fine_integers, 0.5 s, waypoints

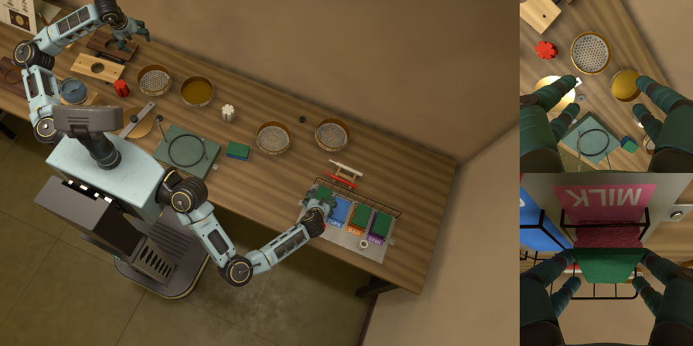R 369 -612 833, 73 0 -68, -1 100 0, 61, tips 18 -39 131, 19 39 131, -19 39 131, -19 -39 131. L 522 240 1122, 29 0 -96, 76 -60 23, 63, tips 19 39 131, 19 -40 131, -19 -40 131, -19 40 131. Base. Camera -196 -551 2283, 36 13 -93, 43 -90 4
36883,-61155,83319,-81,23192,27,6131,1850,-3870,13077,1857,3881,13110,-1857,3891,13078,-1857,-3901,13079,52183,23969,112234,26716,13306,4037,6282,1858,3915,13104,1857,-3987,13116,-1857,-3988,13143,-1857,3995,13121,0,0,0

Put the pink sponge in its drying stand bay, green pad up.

36873,-61168,83601,-47,23291,85,3886,1850,-2729,12981,1857,2410,12919,-1857,2407,12981,-1857,-2417,12982,52176,24038,112225,26754,13307,3978,6287,1858,3919,13101,1857,-3980,13123,-1857,-3981,13150,-1857,4090,13072,-2,26,3
